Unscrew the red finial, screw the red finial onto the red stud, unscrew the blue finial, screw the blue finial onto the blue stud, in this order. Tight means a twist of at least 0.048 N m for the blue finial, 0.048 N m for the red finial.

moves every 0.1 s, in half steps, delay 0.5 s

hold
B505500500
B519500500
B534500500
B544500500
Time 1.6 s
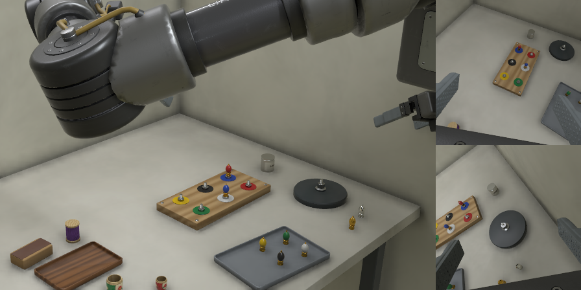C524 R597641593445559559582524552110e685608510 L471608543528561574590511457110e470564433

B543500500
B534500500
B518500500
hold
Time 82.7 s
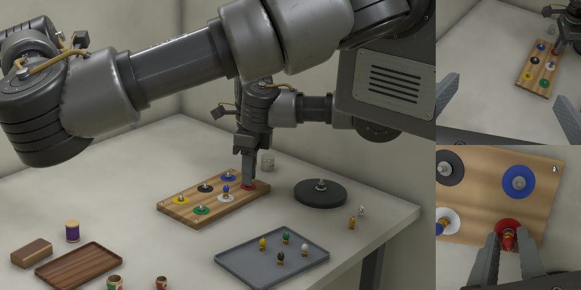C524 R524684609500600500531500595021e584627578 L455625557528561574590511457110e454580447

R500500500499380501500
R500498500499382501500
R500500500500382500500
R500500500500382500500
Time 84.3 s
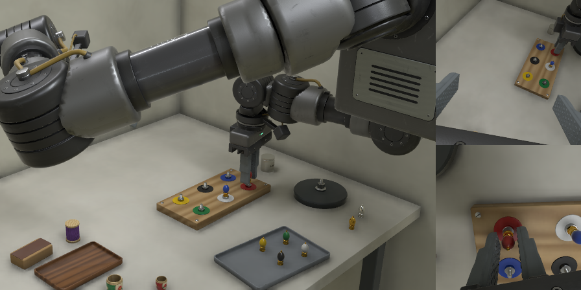C524 R524684609500600501468501405021e593633574 L455625557528561574590511457110e454580447

R500498500500382500500
R500500500500382500500
R500500500500382500500
R500500500500380500500
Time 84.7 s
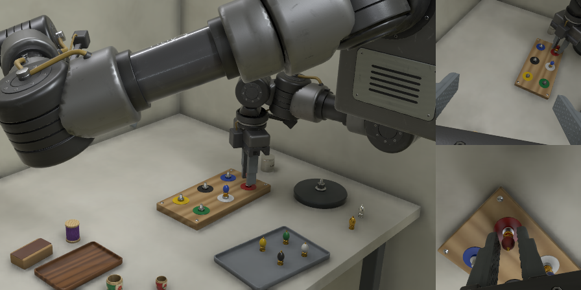C524 R524684609500600500539500408021e591632574 L455625557528561574590511457110e454580447

R500500500499382499500
R500498500499380499500e484488515
R500500500500390500500e493494507
R500500500500428500500
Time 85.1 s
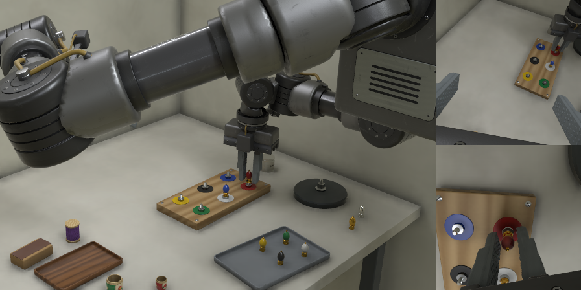C524 R524684609500600500594500467021e588630575 L455625557528561574590511457110e454580447

R501498501500470500500
hold
R501500499500500500492
hold
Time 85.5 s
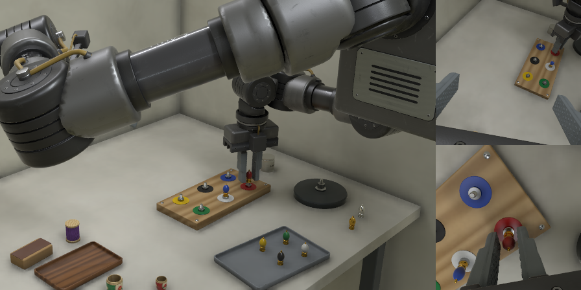C524 R524684609500600500582500557021e584628578 L455625557528561574590511457110e454580447

hold
R500500500500502500494
hold
hold
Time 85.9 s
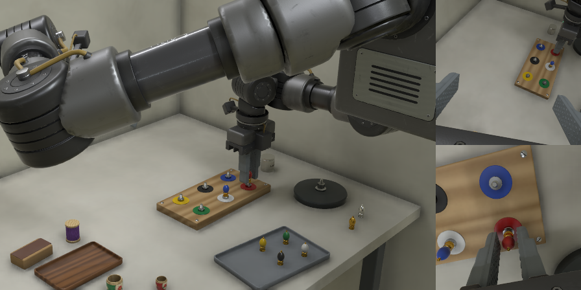C524 R524684609500600500567500574021e584627579 L455625557528561574590511457110e454580447

R500500500500508500500
R500500500500546500495
R500502500500588500500
R500502500500610500500
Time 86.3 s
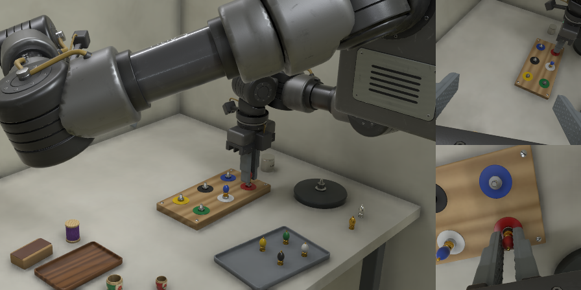C524 R524684609500600500568500574012e584627579 L455625557528561574590511457110e454580447

R500502500500616500500
R500502500499618501500
R500502500499618501500
R500502500500618500500
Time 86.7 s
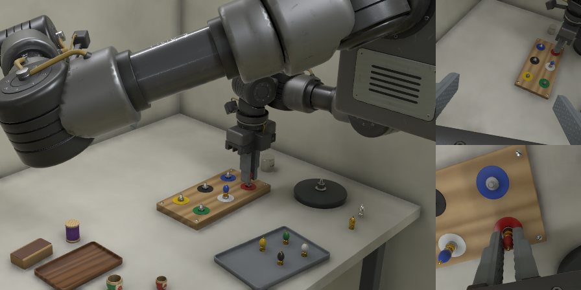C524 R524684609500600500582500558012e585628577 L455625557528561574590511457110e454580447

R500502500500616500500
R500502500500618500500
R500502500500616500500
R500502500500616500500
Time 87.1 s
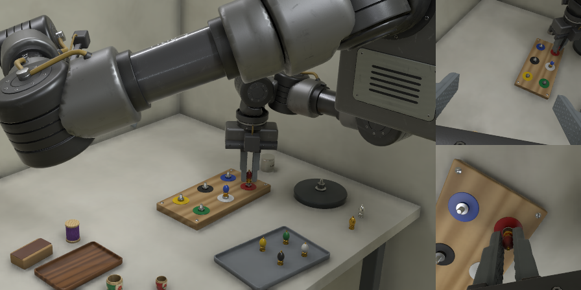C524 R524684609500600500600500491012e588630575 L455625557528561574590511457110e454580447

R500502500500616500500
R500502500500616500500
R500502500500616500500
R500502500500616500500
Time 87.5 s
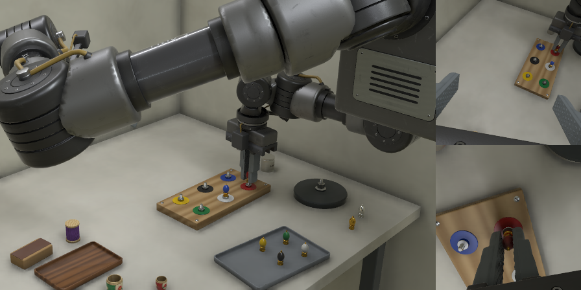C524 R524684609500600500552500415012e592632573 L455625557528561574590511457110e454580447

R500502500500618500500
R500502500500618500500
R500502500500618500500
R500502500499616501500
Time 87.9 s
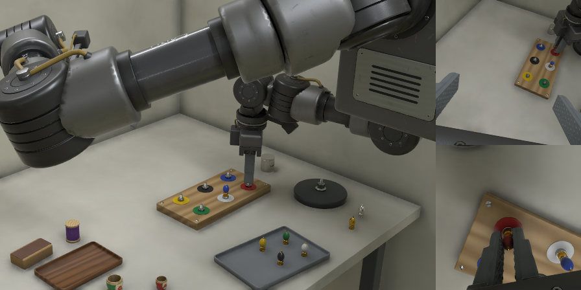C524 R524684609500600501473501404012e593633574 L455625557528561574590511457110e454580447

R500502500499616501500
R500502500500616500500
R500502500500616500500
R500502500500616500500
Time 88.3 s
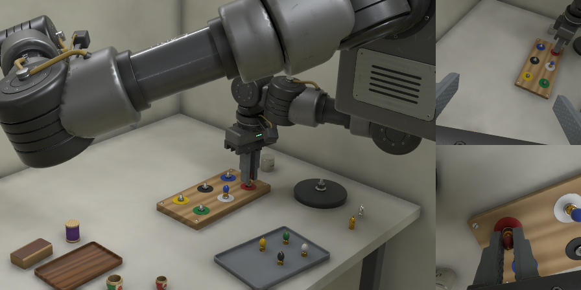C524 R524684609500600501411501455012e593632575 L455625557528561574590511457110e454580447

R500502500500616500500
R500502500500618500500
R500502500500616500500
R500502500500616500500
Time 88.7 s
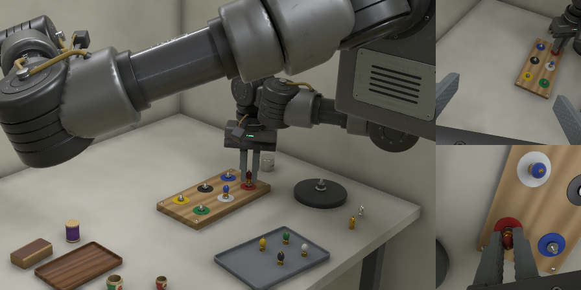C524 R524684609500600500406500534012e591631577 L455625557528561574590511457110e454580447

R500502500500608500500e483490499
R500502500500572500500
R500502500500528500500
hold
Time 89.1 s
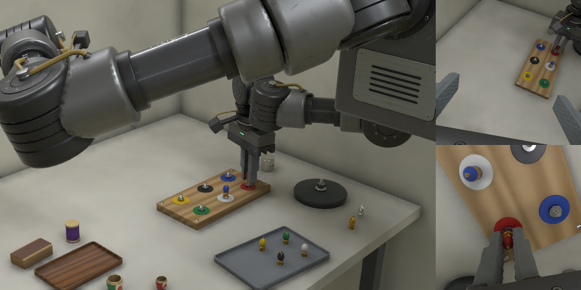C524 R524684609500600500462500592012e586629578 L455625557528561574590511457110e454580447

hold
R500502500500498500510
R500502500500498500509
hold
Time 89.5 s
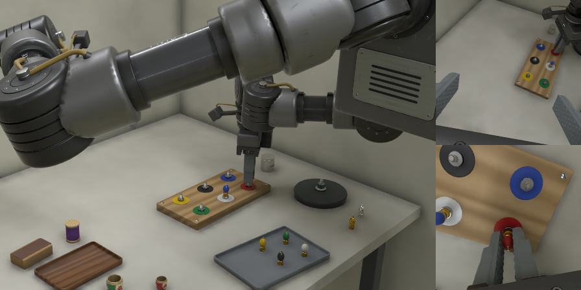C524 R524684609500600500523500597012e584627578 L455625557528561574590511457110e454580447

hold
R500500500500474500500
R500500500500430500500
R500500500500396500500
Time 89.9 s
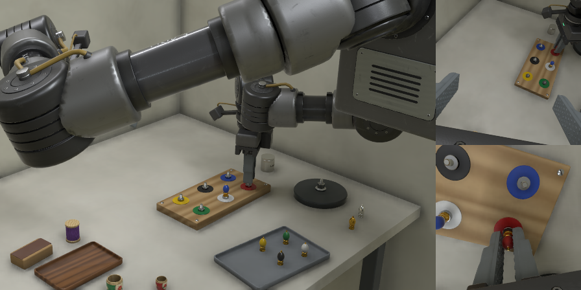C524 R524684609500600500523500597022e584627578 L455625557528561574590511457110e454580447

R500498500500382500500
R501498501500380500500
R501500501500380500500
R500500500500380500500
